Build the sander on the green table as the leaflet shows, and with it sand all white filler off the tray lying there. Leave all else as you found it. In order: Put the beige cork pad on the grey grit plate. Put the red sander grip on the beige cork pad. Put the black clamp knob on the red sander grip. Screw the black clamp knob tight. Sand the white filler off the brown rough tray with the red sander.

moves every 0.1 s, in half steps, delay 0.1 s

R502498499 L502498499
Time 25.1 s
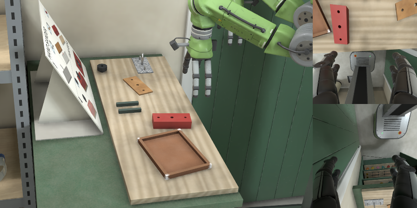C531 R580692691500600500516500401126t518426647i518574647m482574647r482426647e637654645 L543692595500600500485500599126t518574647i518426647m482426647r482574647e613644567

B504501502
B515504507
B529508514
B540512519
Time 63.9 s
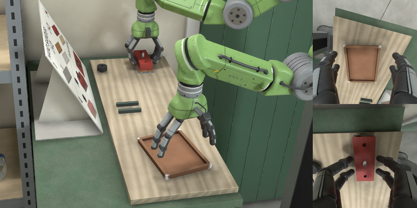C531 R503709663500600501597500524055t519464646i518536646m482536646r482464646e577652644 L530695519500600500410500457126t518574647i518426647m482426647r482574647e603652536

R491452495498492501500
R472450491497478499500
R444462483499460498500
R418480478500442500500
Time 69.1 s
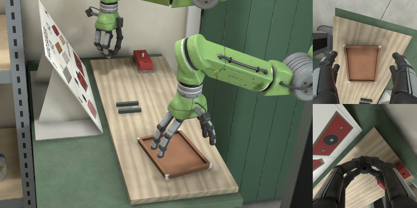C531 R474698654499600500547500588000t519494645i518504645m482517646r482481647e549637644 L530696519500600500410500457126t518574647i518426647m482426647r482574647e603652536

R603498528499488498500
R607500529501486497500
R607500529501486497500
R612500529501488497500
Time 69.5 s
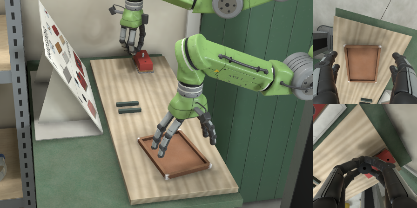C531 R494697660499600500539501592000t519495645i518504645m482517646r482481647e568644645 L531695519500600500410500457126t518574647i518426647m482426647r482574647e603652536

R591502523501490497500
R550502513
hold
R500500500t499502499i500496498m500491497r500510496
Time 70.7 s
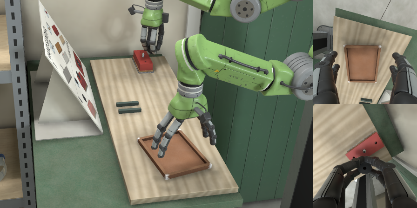C531 R509698664500600500534500594000t519494645i518505645m482518647r482481647e582646644 L530695519500600500410500457126t518574647i518426647m482426647r482574647e603652536

R486500504
R472502510
R465504514
R466506513t500502499i500496498m500491497r500510497
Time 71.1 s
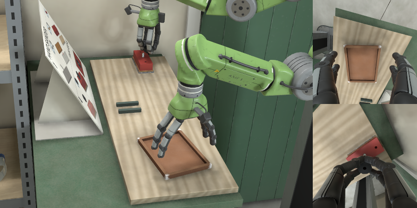C531 R505698665500600500534500594000t519494645i518505645m482518647r482481647e579646645 L531695519500600500410500457126t518574647i518426647m482426647r482574647e603652536

R480502509t500503499i500495498m500490497r500511497
R493498503t500504498i500494497m500489496r500512496
Rt500503499i500495498m500491497r500510497
Rt499501500i500497499m500492498r500509498
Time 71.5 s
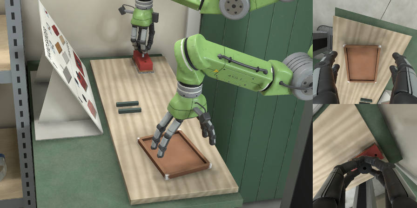C531 R501699667500600500534500594000t519495645i518504645m482518647r482482647e574645646 L530695519500600500410500457126t518574647i518426647m482426647r482574647e603652536

hold
Rr500509497
Rt500502499m500492497
hold
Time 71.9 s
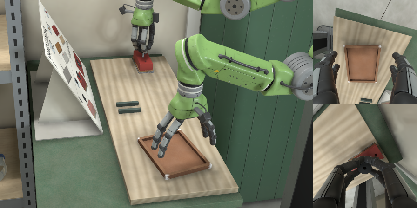C531 R501699667500600500534500594000t519494646i518505645m482518647r482482647e575645646 L530695519500600500410500457126t518574647i518426647m482426647r482574647e603652536

hold
R504502500
R504506500
R504508500
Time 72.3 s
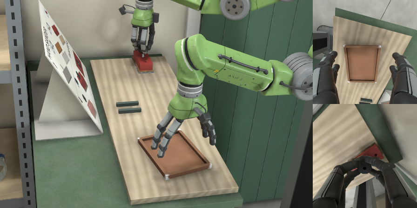C531 R501700667500600500534500594000t519495645i518505645m482518647r482482647e575645646 L530695519500600500410500457126t518574647i518426647m482426647r482574647e603652536

R502506499501500502500
hold
Rt499502499i500495498m500491497r500510497
Rt499503498i500494497m500489496r500511496
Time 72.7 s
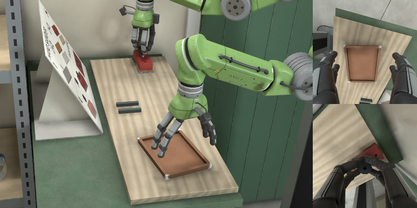C531 R501700667499600500534500594000t519495645i518505645m482518646r482482647e575646646 L531695519500600500410500457126t518574647i518426647m482426647r482574647e603652536

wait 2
R505502498500498500500t500503499
R506498499
hold
R500496504t499501500i500498499m500492498r500509498
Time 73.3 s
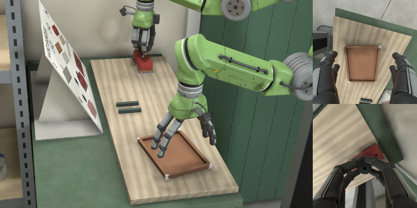C531 R501700667500600500533500594000t519495645i518504645m482518646r482482646e576646646 L530695519500600500410500457126t518574647i518426647m482426647r482574647e603652536

R499498503
R498498501500502500500
R498498496500504500500t500502499i500497499
R502498495
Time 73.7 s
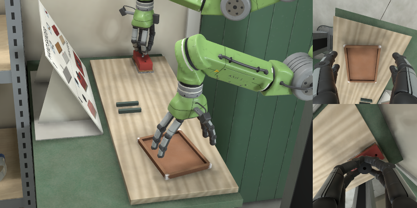C531 R501700667500600500533500594000t519494645i518505645m482518647r482481647e575646646 L530695519500600500410500457126t518574647i518426647m482426647r482574647e603652536

R505500498
R506500499
R504500500
R501502502500498500500
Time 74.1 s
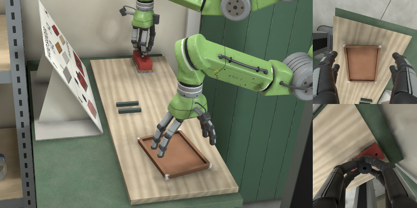C531 R501700667500600500534500594000t519495645i518505645m482518647r482482647e575646646 L530695519500600500410500457126t518574647i518426647m482426647r482574647e603652536

hold
hold
hold
R502502499
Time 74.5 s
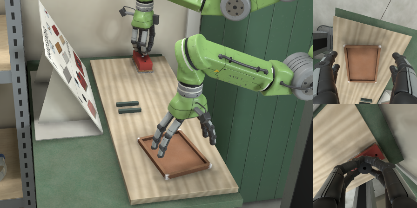C531 R501701667500600500534500594000t519495645i518505645m482518647r482481647e575646646 L530695519500600500410500457126t518574647i518426647m482426647r482574647e603652536

R504504498
R504506498
R502506499
hold
